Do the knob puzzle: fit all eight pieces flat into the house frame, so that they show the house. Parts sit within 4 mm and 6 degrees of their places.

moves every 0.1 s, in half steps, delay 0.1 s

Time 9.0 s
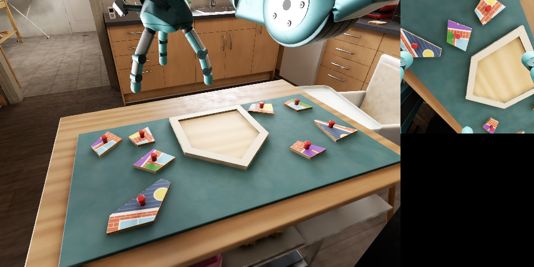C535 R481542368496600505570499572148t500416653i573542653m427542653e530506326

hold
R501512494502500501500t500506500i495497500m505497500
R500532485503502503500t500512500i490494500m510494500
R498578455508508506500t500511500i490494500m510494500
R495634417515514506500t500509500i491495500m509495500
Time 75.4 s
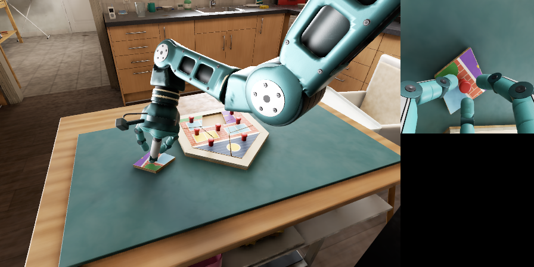C535 R466595367470594515498484599027t500478653i518511653m481511652e528534327

R500516500t500505500i495497500m504498500
R500508500t500505500i495497500m504498500
Rt500505500i495497500m504498500
Rt500505500i499499499m504498500
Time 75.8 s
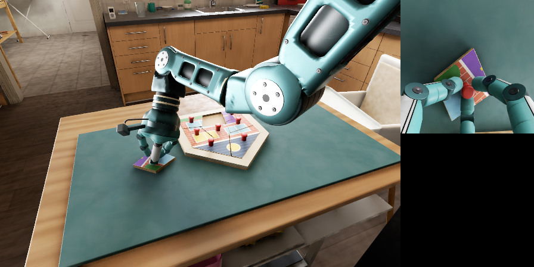C535 R466598366470594515498484599015t500485652i513508653m485509652e528533327

Rt500501500i497498499m501500500
Rt500504498i492495496m506497497
R500498500t500508496i486492493m511494494
R503490503500502500500t500509495i486492492m512493493
R508472511501516501500t500507496i489494494m509495495
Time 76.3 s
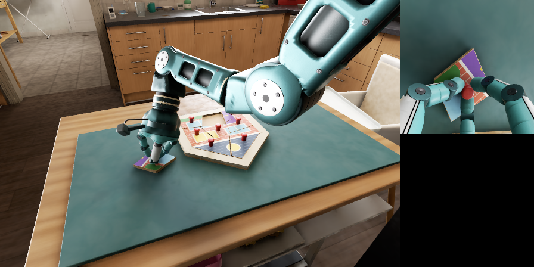C535 R466597367470594515498484599011t500487652i512507653m487508652e528534327

R518456521500532500500
R531452534500552500500
R541456547500568500500
R545472554500578500500t500508496i488493493m510494494
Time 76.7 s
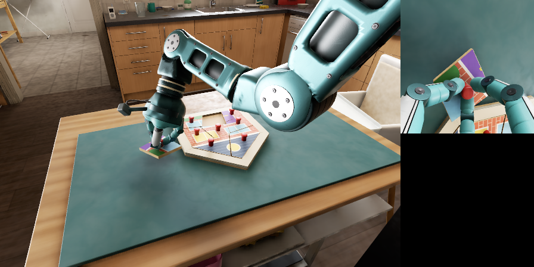C535 R471588373476594524527483595011t500487652i512507653m487508652e531535325

R546488555500582500500t500509496i487492492m512493493
R546496555500582500500t500510495i485492491m513493493
R546498555501584499500t500506497i489494494m509495495
R546500558501584499500
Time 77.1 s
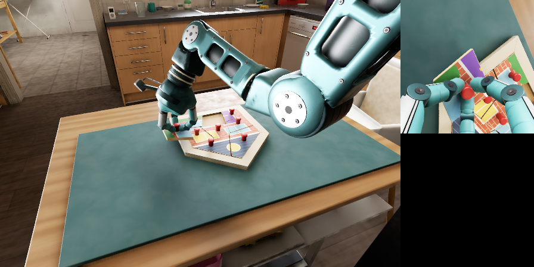C535 R482586385494594533577483561011t500487652i511507653m487507652e536537323

R546500558500582500500t500507497i488493494m510494495
R546500558500582500500t500509496i487492493m512493494
R546500558501582499500t500510495i485492491m513493493
R546500558501582499500
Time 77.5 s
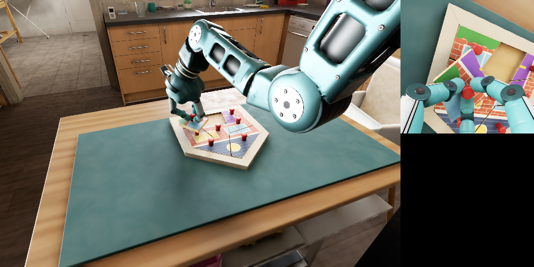C535 R493586398515594530598483504011t500487652i512507653m487507652e536536325

R546500558501582499500
R545504557501580499500
R542506554501576501500
R534510543501560501500
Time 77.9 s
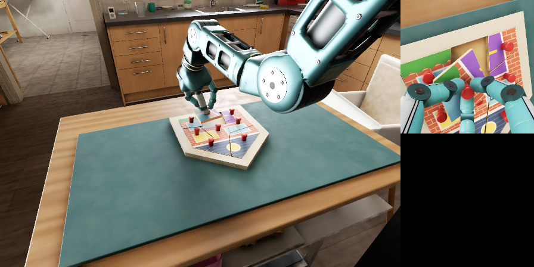C535 R504586411530594516583482446011t500487652i511507653m487507652e533533333

R522514528501540499500
R513512513501520499500
R503506503500508500500t500508496i488493493m511494494
R501502499t500506497i490494494m509495495
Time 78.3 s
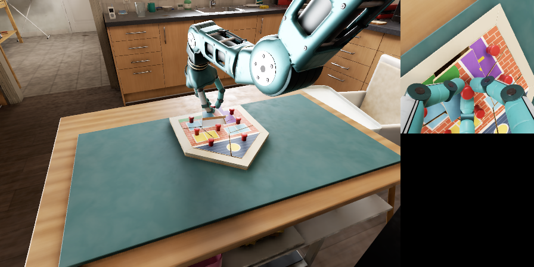C535 R508589416533594508566483427011t500487652i511507653m487507652e531529340

hold
hold
hold
R500508500501500496500
R500516500503502494500
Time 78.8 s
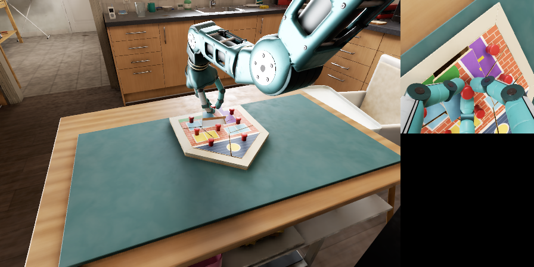C535 R508589416533594507565483426011t500487652i512507653m487508652e531529340

R500520500
R500522500
R500518500
R501514501500500500500
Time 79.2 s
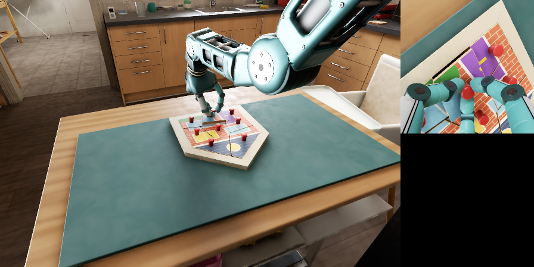C535 R508593416536593508564482425011t500487652i512507653m487508652e530528340

R501512501
R500508500t500505498i492496496m507496497
R500506500t500502499i497498499m502499499
R500506500t500499500i501500500m499500500
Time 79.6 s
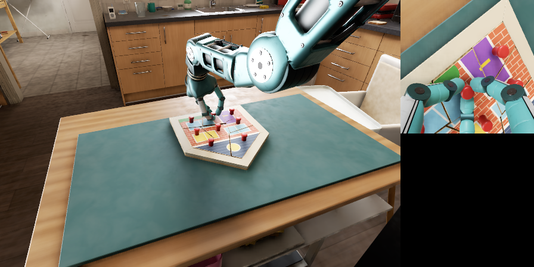C535 R509596416536593508564482425011t500487652i512507653m487508652e530528341

Rt500499500
Rt500498500i501501500m498501500
Rt500497500i502501500m498501500
Rt500496500i503501499m497502500
Rm497502500
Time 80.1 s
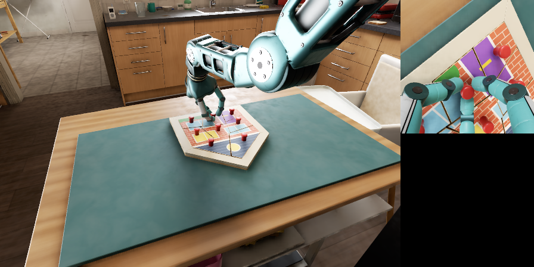C535 R509596416536593508564482425016t500485651i514508653m485509652e530528341

R500500500t500496501i502501500m496502501
R500492500t500496500
R500480500t500493501i505503501m494504501
R501456499t500496501i504503500m497502500
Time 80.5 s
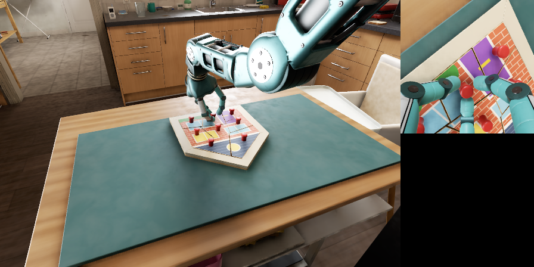C535 R509595416536593508564482426023t500480652i516509653m482511652e530528341

R508438497504500504500m499500500
R528428489511504517500
R557430478517508528500
R589450465524514535500
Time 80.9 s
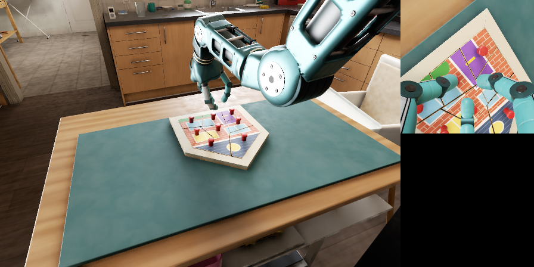C535 R512582415527595513564492424030t500477653i520512653m480512652e534532336

R616470455528520540500
R630486450527524535500
R629496451522526528500
R615502457514526520500
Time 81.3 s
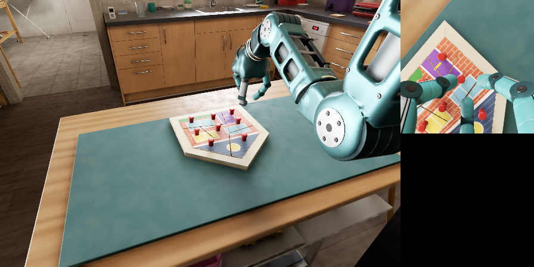C535 R537576405504595530550524417030t500477653i520512653m480512652e550541313

R592502465508522511500
R558502479503514506500
R530502490
R511502497499502499500
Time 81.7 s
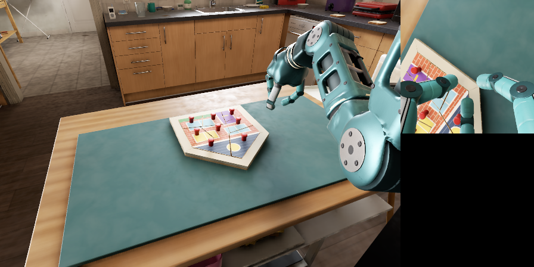C535 R554576399500594535536532413030t500477653i520512653m480512652e552542300

R503500500
hold
hold
hold
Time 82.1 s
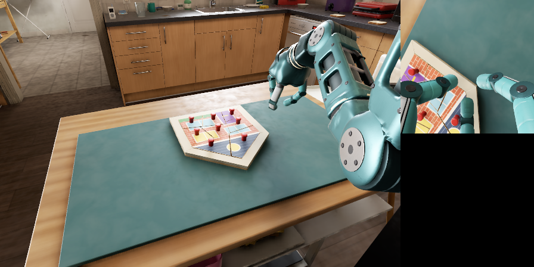C535 R555576399501594534536532412030t500477653i520512653m480512652e552542300

hold
hold
hold
hold
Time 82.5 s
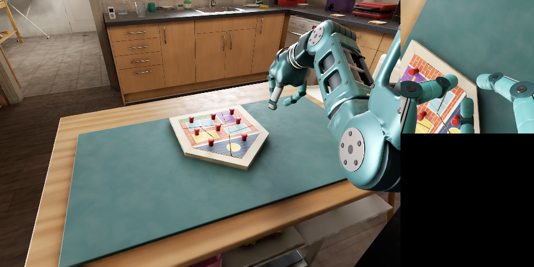C535 R555576399501594534536532412030t500477653i520512653m480512652e552542300

hold
hold
hold
hold
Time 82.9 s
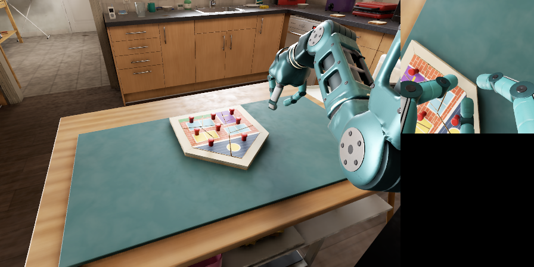C535 R555576399501594534536532412030t500477653i520512653m480512652e552542300

done
